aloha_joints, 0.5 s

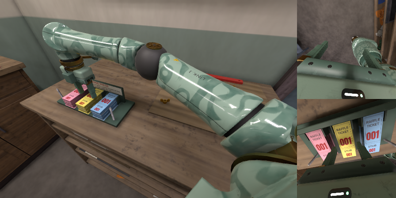R joints 112 3 -88 44 133 -119 143, 662 -67 83, 0 -1 -100, -88 -48 0, 62. L joints -33 76 64 139 147 -136 89, 320 404 58, 0 0 -100, 0 -100 0, 110. Torso joints 196. Base. Head -37 41. Camera 200 -50 385, 60 -45 -66, -60 -80 0
[-0.574, 1.332, 1.118, 2.424, 2.562, -2.376, 1.560, 1.00, 1.951, 0.060, -1.540, 0.769, 2.315, -2.071, 2.488, 0.57, 0.196, 0.000, 0.000, 0.000, -0.643, 0.724]

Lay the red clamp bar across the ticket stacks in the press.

[-0.574, 1.332, 1.118, 2.424, 2.562, -2.376, 1.561, 1.00, 2.028, 0.020, -1.522, 0.678, 2.409, -2.184, 2.509, 0.57, 0.196, 0.000, 0.000, 0.000, -0.643, 0.724]
